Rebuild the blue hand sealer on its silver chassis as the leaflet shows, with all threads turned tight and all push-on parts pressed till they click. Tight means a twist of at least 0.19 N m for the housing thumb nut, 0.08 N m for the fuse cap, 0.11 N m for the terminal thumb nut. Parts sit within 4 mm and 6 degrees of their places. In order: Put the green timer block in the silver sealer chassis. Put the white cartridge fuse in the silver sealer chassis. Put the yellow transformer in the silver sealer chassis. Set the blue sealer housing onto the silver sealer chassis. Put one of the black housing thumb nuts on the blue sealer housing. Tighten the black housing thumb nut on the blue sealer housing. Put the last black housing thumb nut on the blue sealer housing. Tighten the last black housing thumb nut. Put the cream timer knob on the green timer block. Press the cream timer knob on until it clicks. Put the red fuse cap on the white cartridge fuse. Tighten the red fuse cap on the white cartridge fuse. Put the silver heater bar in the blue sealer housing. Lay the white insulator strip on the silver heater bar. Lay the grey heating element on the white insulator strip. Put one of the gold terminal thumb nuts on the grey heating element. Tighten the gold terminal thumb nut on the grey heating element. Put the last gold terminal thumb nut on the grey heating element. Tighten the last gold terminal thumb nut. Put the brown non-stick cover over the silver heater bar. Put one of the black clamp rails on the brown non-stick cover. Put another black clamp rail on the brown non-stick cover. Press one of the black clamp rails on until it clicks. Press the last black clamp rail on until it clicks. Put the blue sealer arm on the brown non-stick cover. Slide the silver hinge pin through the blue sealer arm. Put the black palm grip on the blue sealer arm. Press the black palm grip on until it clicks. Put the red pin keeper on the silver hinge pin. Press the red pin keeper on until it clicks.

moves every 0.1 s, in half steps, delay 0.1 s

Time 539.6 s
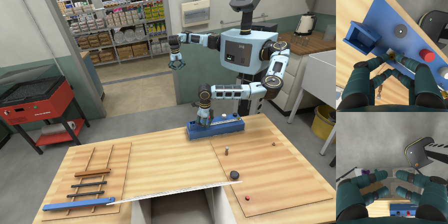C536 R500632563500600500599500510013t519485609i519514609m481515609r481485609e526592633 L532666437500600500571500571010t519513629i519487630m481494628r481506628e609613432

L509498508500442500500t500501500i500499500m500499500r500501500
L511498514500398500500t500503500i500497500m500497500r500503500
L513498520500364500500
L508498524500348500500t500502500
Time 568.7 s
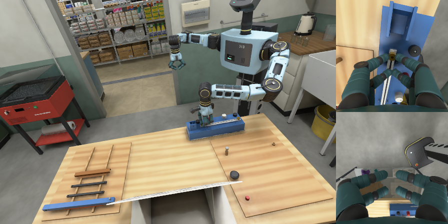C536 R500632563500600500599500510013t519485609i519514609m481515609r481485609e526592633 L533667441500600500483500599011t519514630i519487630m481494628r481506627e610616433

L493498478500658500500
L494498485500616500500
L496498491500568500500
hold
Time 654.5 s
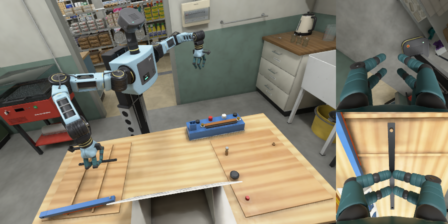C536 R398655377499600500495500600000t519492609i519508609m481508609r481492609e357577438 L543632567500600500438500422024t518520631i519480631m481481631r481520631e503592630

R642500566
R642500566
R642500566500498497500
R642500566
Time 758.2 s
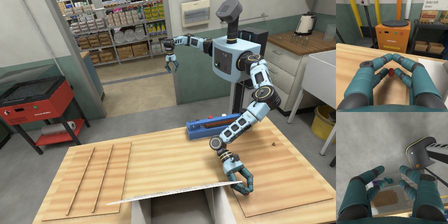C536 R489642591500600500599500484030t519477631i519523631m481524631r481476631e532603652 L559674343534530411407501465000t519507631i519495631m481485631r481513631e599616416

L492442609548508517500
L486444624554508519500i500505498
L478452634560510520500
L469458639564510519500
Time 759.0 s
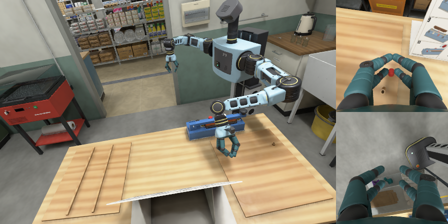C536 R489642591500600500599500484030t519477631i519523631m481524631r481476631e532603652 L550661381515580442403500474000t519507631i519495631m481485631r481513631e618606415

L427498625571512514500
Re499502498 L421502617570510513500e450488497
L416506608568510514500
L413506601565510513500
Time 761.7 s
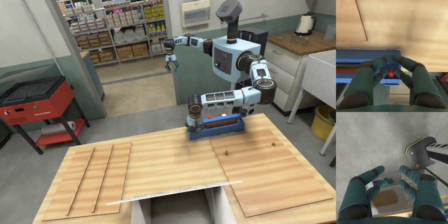C536 R489642591500600500599500484030t519477631i519523631m481524631r481476631e532604652 L516665427498597522401500488000t519507630i519494630m481485631r481513631e594607416

hold
hold
hold
Lt500502500i500499499m500503499r500499499
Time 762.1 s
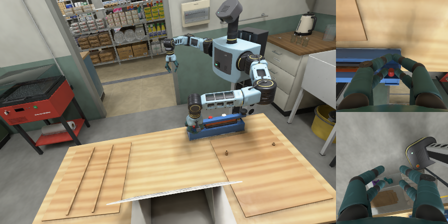C536 R489642591500600500599500484030t519477631i519523631m481524631r481476631e532604652 L516665427498597523401500488000t519507630i519494630m481484631r481513631e594607416

Lt500509500i500490500m500499500r500503500
Lt500513501i500485501m500497501r500506501
L501496502m500496500r500506500
L503492500m500497500r500505500
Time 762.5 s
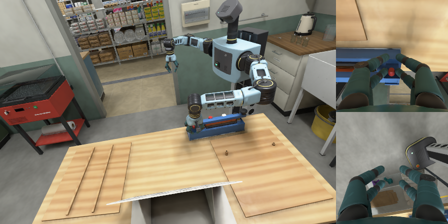C536 R489642591500600500599500484030t519477631i519523631m481524631r481476631e532604652 L515665427498597523401500488017t519517631i519484631m481483631r481516631e594607416

L503482500i500497500r500502500
L503472500
L503460500t500499500
L503454500i500501500
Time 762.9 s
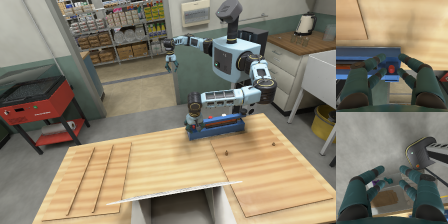C536 R489642591500600500599500484030t519477631i519523631m481524631r481476631e532604652 L515662427497597523401500488025t519521631i519479631m481481631r481519631e594606416

L503456500
L501464502
L503476500
hold
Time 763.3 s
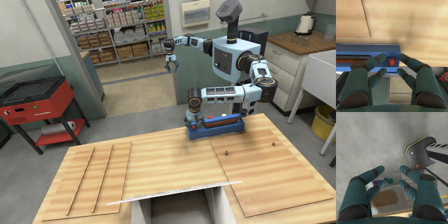C536 R489642591500600500599500484030t519477631i519523631m481524631r481476631e532604652 L516656427497597523401500488023t519520631i519480631m481481631r481519631e594604416

hold
hold
hold
L501498502498496501500t500506500i500494500m500494500r500506500
L500494503497488500500t500518500i500482500m500482500r500518500
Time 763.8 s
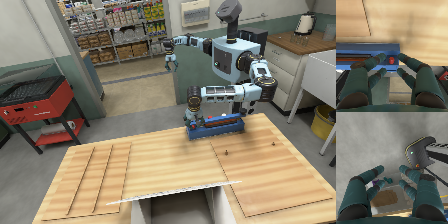C536 R489642591500600500599500484030t519477631i519523631m481524631r481476631e532604652 L516655427498597523401500488024t519520631i519480631m481480631r481519631e594604416

L498490507497478500500t500524500i500475500m500475500r500525500
L497486510494466499500i500480500m500480500
L496480515493452498500e503484500
L495478516490440497500
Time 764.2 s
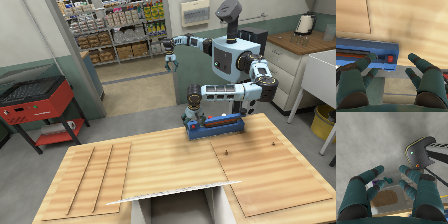C536 R489642591500600500599500484030t519477631i519523631m481524631r481476631e532604652 L515653428495598520403500476069t519543632i519458632m481458631r481542631e594604416

L494476519492432496500
L494478519491426494500
L493482520492424493500
L493488520492424493500
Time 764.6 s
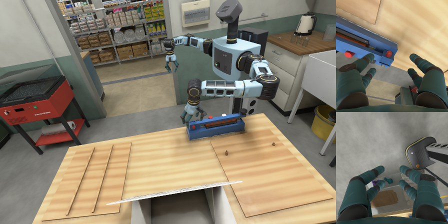C536 R489642591500600500599500484030t519477631i519523631m481524631r481476631e532604652 L514650431492599513418500443074t519545631i519455631m481455631r481545631e595601416

L493496520492424493500
L493502520493424490500
L491508522494422489500
L490512520494422489500
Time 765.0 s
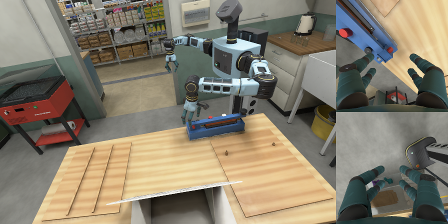C536 R489642591500600500599500484030t519477631i519523631m481524631r481476631e532604652 L512649434492600505448500415074t519545631i519455631m481455631r481545631e592600416

L490518520496424491500
L493522518497428490500
L494522515498436491500
L495520514500444493500e474500509
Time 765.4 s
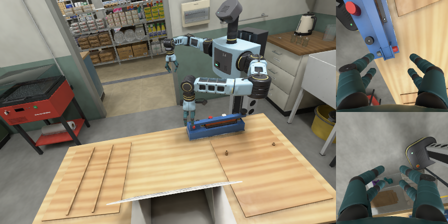C536 R489642591500600500599500484030t519477631i519523631m481524631r481476631e532604652 L511652436497600500486500401074t519545631i519455631m481455631r481545631e587600418

L496516511499458496500e479494508
L498510507500470497500e486498505
L501506504e492496503
Le494500502
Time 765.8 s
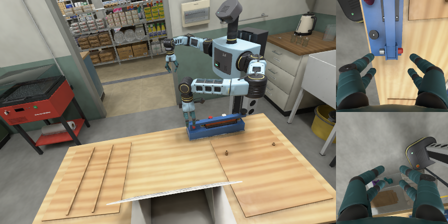C536 R489642591500600500599500484030t519477631i519523631m481524631r481476631e532604652 L510655438500600500509500400074t519545631i519455631m481455631r481545631e584600419

hold
hold
L500498500500500500500
hold
hold
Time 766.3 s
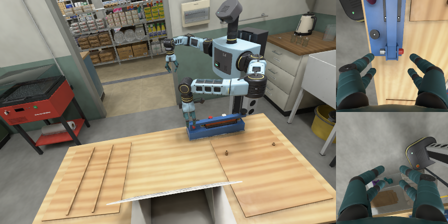C536 R489642591500600500599500484030t519477631i519523631m481524631r481476631e532604652 L510655438500600500511500401074t519545631i519455631m481455631r481545631e584600419

L503504500
L503510500
L504520499500498500500
L503528500
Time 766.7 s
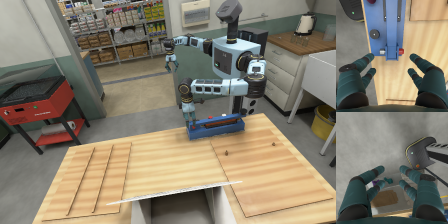C536 R489642591500600500599500484030t519477631i519523631m481524631r481476631e532604652 L510656438500600500511500401074t519545631i519455631m481455631r481545631e584600419

L503534500
L503536500
L503532500
L503524500
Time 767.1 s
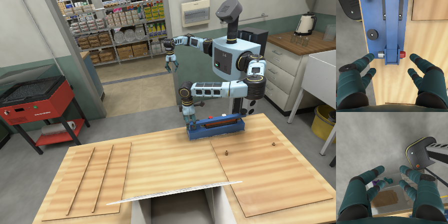C536 R489642591500600500599500484030t519477631i519523631m481524631r481476631e532604652 L510661438501600500512500401074t519545631i519455631m481455631r481545631e584601419

L503514500
hold
hold
hold
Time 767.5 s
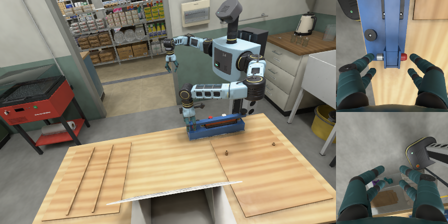C536 R489642591500600500599500484030t519477631i519523631m481524631r481476631e532604652 L510664438500600500512500401074t519545631i519455631m481455631r481545631e584603419

hold
Lt500489500i500511500m500512500r500488500
hold
Lt500489500i500511500m500512500r500488500
Lt500499500i500507500m500512500r500488500
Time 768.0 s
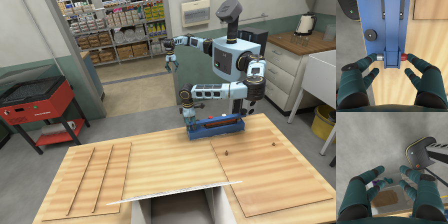C536 R489642591500600500599500484030t519477631i519523631m481524631r481476631e532604652 L510664438500600500512500401058t519537632i519462632m481464631r481536631e584603419

Li500500499m500508500r500492500
Lt500491498i500513498m500510498r500490498
Lt500479495i500530493m500524492r500477492
Lt500468490i500545483m500537482r500464482
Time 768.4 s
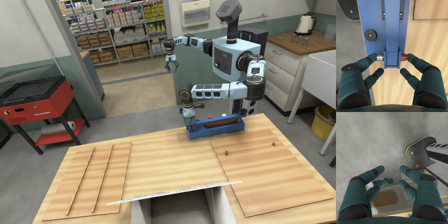C536 R489642591500600500599500484030t519477631i519523631m481524631r481476631e532604652 L510664438500600500512500401056t519536631i519463631m481476630r481525630e584603419

Lt500467489i500548479m500533481r500467482
Lt500463487i500552475m500523486r500477486
Lm500518489r500481489
Lm500517489r500482489
Lr500483489
Lm500517488
L501498502t500464487m500516488r500484488
hold
Lm500515488r500485488
Lm500514489r500486489
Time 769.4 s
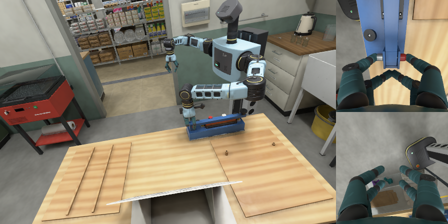C536 R489642591500600500599500484030t519477631i519523631m481524631r481476631e532604652 L510664438500600500512500401053t519533630i519465631m481495623r481505622e584603419

Lt500469490i500546481m500511491r500489491
Lt500486498i500521496m500501498r500499498
Lt500501500i500499500m500493501r500507501
Lt500503500i500497500m500491502r500509502
Lt500504500i500495500m500491502r500509502
Lt500513500i500486500m500472507r500528507
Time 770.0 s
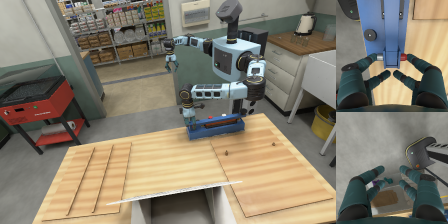C536 R489642591500600500599500484030t519477631i519523631m481524631r481476631e532604652 L510664438500600500512500401059t519537631i519462631m481488623r481512623e584603419

Lt500516500i500488500m500470507r500530507
L503496500t500508500i500495499m500473505r500527505
L503490500t500498500i500502499m500484502r500516502
L503480500i500503500r500508501
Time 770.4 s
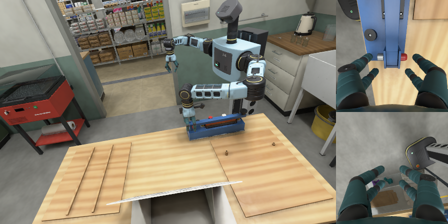C536 R489642591500600500599500484030t519477631i519523631m481524631r481476631e532604652 L510663438500600500512500401082t519550631i519452631m481459630r481541630e584603419

L503470500i500502500
L503464500
L501460502498502501500
L501464502
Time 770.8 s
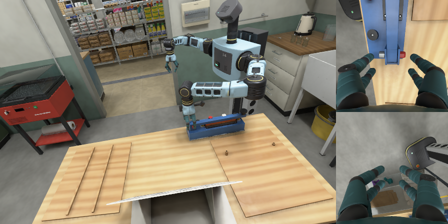C536 R489642591500600500599500484030t519477631i519523631m481524631r481476631e532604652 L510659438500600500512500401075t519546631i519455631m481454631r481546631e584602419

L501472502
Lr500499500
Lm500501500
L502496499
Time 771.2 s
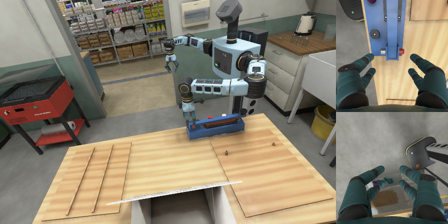C536 R489642591500600500599500484030t519477631i519523631m481524631r481476631e532604652 L510655439500600499511499401075t519545631i519455631m481454631r481546631e584600419

hold
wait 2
L503494500
L503488500
L503474500
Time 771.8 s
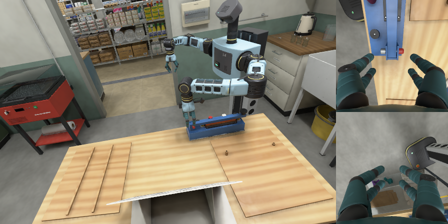C536 R489642591500600500599500484030t519477631i519523631m481524631r481476631e532604652 L510655438500600499511499401075t519545631i519455631m481455631r481546631e584600419

L503460500
L503442500
L503426500
L501418502
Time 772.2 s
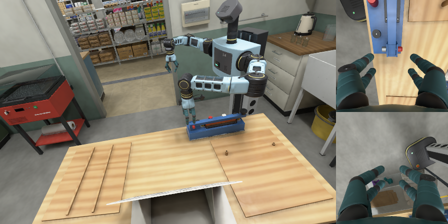C536 R489642591500600500599500484030t519477631i519523631m481524631r481476631e532604652 L510648438500600499511499401075t519545631i519455631m481455631r481545631e584598419

L501418502
L501432502
L503448500
L503468500
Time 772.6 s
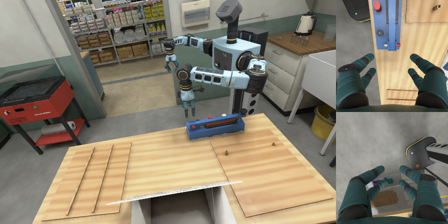C536 R489642591500600500599500484030t519477631i519523631m481524631r481476631e532604652 L510636439500600500511500401075t519545631i519455631m481455631r481545631e583594420

hold
hold
hold
hold
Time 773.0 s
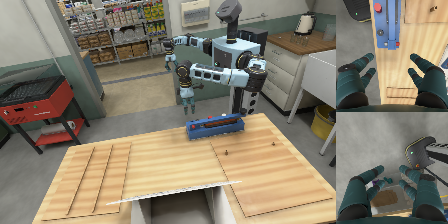C536 R489642591500600500599500484030t519477631i519523631m481524631r481476631e532604652 L510634439500600499511499401075t519545631i519455631m481455631r481545631e583593421

hold
hold
hold
L503502498
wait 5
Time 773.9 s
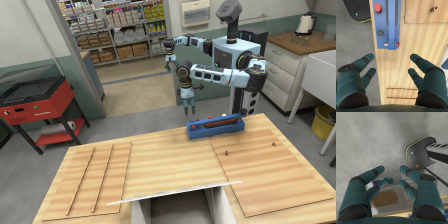C536 R489642591500600500599500484030t519477631i519523631m481524631r481476631e532604652 L510634438500600500511500401075t519545631i519455631m481455631r481545631e583593420

hold
hold
hold
hold
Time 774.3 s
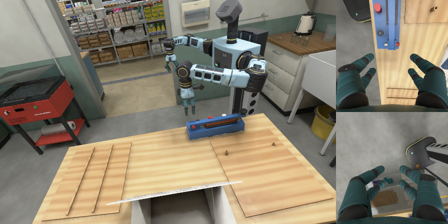C536 R489642591500600500599500484030t519477631i519523631m481524631r481476631e532604652 L510634438500600499511499401075t519545631i519455631m481455631r481545631e583593420

hold
hold
hold
hold
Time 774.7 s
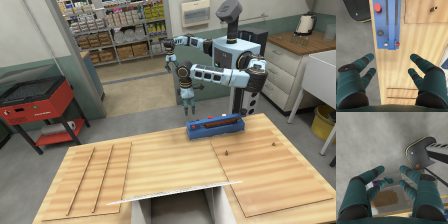C536 R489642591500600500599500484030t519477631i519523631m481524631r481476631e532604652 L510634438500600499511499401075t519545631i519455631m481455631r481545631e583593420

done
